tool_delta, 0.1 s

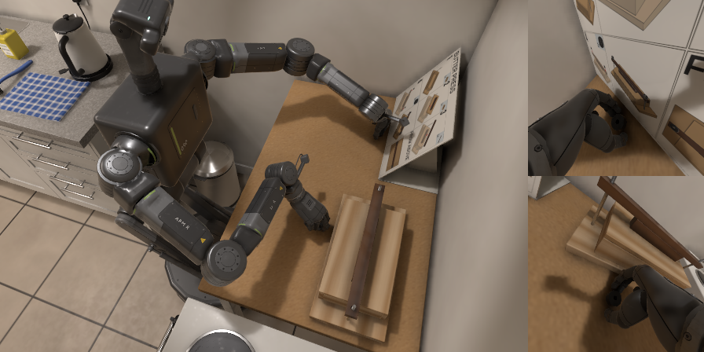R 88 1030 553, 0 100 0, 83 0 -56, 40, tips 15 19 124, 24 75 125, 6 74 125, -10 40 66, -21 39 59. L 361 1030 917, -1 100 -2, -56 -2 -83, 40, tips 15 -19 124, 24 -74 125, 6 -74 125, -10 -40 66, -21 -39 60. Base. Camera 1045, -5 81 58, 100 6 0

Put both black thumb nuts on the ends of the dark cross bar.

R500500500500500500492t500503500i500496500m501495500r500500501l500501500 L500500500500500500492t500497500i500505500m500505500r500500501l500500500 B500500500
